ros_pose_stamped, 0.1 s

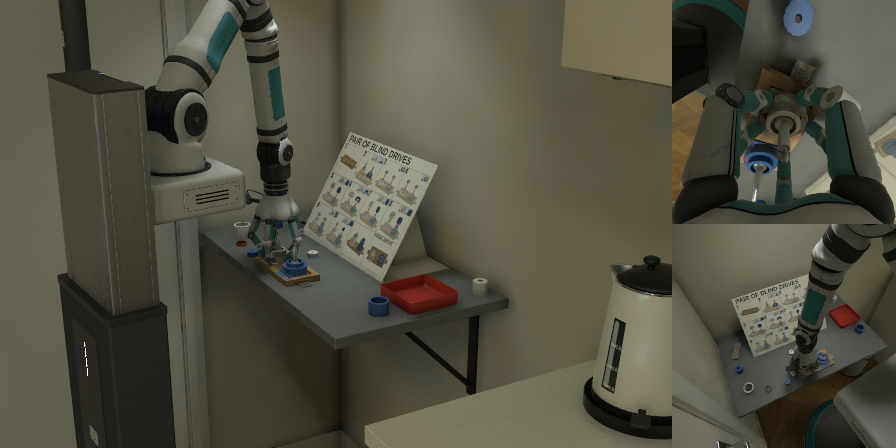R 382 149 38, 0 0 -100, 80 -60 0, 55, tips 0 -35 147, 34 -11 147, 21 29 147, -21 29 146, -33 -11 147. Base. Camera -678 -1673 792, 53 79 -31, 83 -56 -1
pose: {position: {x: 0.3820, y: 0.1492, z: 0.0375}, orientation: {x: 0.895, y: 0.445, z: 0.000, w: 0.002}}
gripper: {position: 0.0550}
thumb: {thumb_x: 0.0000, thumb_y: -0.0355, thumb_z: 0.1466}
index: {index_x: 0.0338, index_y: -0.0108, index_z: 0.1473}
middle: {middle_x: 0.0210, middle_y: 0.0288, middle_z: 0.1466}
ring: {ring_x: -0.0208, ring_y: 0.0287, ring_z: 0.1464}
little: {little_x: -0.0332, little_y: -0.0108, little_z: 0.1469}
base: {forward: 0.0000, left: 0.0000, turn_left: 0.000}

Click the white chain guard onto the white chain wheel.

pose: {position: {x: 0.3821, y: 0.1492, z: 0.0373}, orientation: {x: 0.895, y: 0.445, z: 0.000, w: 0.002}}
gripper: {position: 0.0378}
thumb: {thumb_x: 0.0000, thumb_y: -0.0245, thumb_z: 0.1426}
index: {index_x: 0.0198, index_y: -0.0058, index_z: 0.1413}
middle: {middle_x: 0.0120, middle_y: 0.0168, middle_z: 0.1416}
ring: {ring_x: -0.0128, ring_y: 0.0177, ring_z: 0.1414}
little: {little_x: -0.0213, little_y: -0.0068, little_z: 0.1419}
base: {forward: 0.0000, left: -0.0002, turn_left: 0.000}
